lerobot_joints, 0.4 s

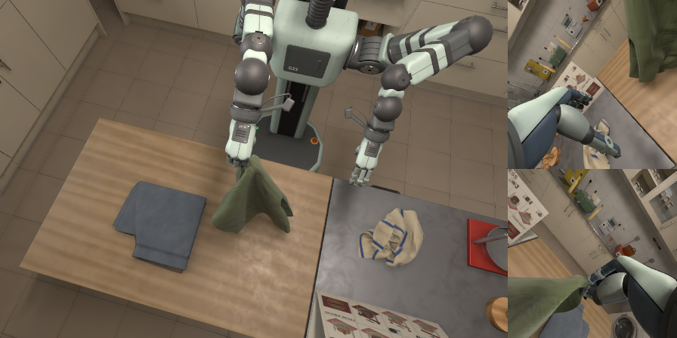R joints 156 -10 7 61 4 -53 9, 615 -93 491, 8 0 -100, 100 -1 8, 0, tips 13 30 105, 18 41 105, 3 38 105, -10 38 102. L joints 161 38 42 120 55 -10 -16, 476 211 319, 0 0 -100, -100 0 0, 81, tips 13 10 103, 18 -89 104, 3 -89 105, -11 -90 102. Torso joints 725. Base. Camera 889 -22 1142, -37 -6 -93, -24 97 3
{"right_j1.pos": 156.4, "right_j2.pos": -10.0, "right_j3.pos": 7.0, "right_j4.pos": 61.3, "right_j5.pos": 4.3, "right_j6.pos": -52.7, "right_j7.pos": 8.6, "right_grip.pos": 0, "right_thumb_x.pos": 13.4, "right_thumb_y.pos": 30.1, "right_thumb_z.pos": 104.7, "right_index_x.pos": 18.0, "right_index_y.pos": 41.3, "right_index_z.pos": 105.3, "right_middle_x.pos": 3.2, "right_middle_y.pos": 38.3, "right_middle_z.pos": 105.0, "right_ring_x.pos": -10.3, "right_ring_y.pos": 38.2, "right_ring_z.pos": 102.5, "left_j1.pos": 160.7, "left_j2.pos": 38.0, "left_j3.pos": 41.8, "left_j4.pos": 119.9, "left_j5.pos": 55.4, "left_j6.pos": -10.5, "left_j7.pos": -16.1, "left_grip.pos": 100, "left_thumb_x.pos": 12.6, "left_thumb_y.pos": 10.3, "left_thumb_z.pos": 103.3, "left_index_x.pos": 17.8, "left_index_y.pos": -89.0, "left_index_z.pos": 104.3, "left_middle_x.pos": 3.4, "left_middle_y.pos": -89.5, "left_middle_z.pos": 105.3, "left_ring_x.pos": -10.6, "left_ring_y.pos": -90.1, "left_ring_z.pos": 102.1, "t1.pos": 724.7, "forward.pos": 0.0, "left.pos": 0.0, "turn_left.pos": 0.0}

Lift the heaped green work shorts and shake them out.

{"right_j1.pos": 156.6, "right_j2.pos": -9.8, "right_j3.pos": 7.0, "right_j4.pos": 61.6, "right_j5.pos": 4.3, "right_j6.pos": -52.7, "right_j7.pos": 8.7, "right_grip.pos": 0, "right_thumb_x.pos": 19.6, "right_thumb_y.pos": 72.4, "right_thumb_z.pos": 76.3, "right_index_x.pos": 14.6, "right_index_y.pos": 15.7, "right_index_z.pos": 89.4, "right_middle_x.pos": 5.4, "right_middle_y.pos": 24.9, "right_middle_z.pos": 96.1, "right_ring_x.pos": -10.3, "right_ring_y.pos": 38.8, "right_ring_z.pos": 102.4, "left_j1.pos": 160.9, "left_j2.pos": 37.9, "left_j3.pos": 42.0, "left_j4.pos": 120.2, "left_j5.pos": 55.5, "left_j6.pos": -10.6, "left_j7.pos": -15.7, "left_grip.pos": 100, "left_thumb_x.pos": 12.6, "left_thumb_y.pos": 10.3, "left_thumb_z.pos": 103.3, "left_index_x.pos": 17.8, "left_index_y.pos": -89.0, "left_index_z.pos": 104.3, "left_middle_x.pos": 3.4, "left_middle_y.pos": -89.5, "left_middle_z.pos": 105.3, "left_ring_x.pos": -10.6, "left_ring_y.pos": -90.1, "left_ring_z.pos": 102.1, "t1.pos": 724.7, "forward.pos": 0.0, "left.pos": 0.1, "turn_left.pos": 0.0}
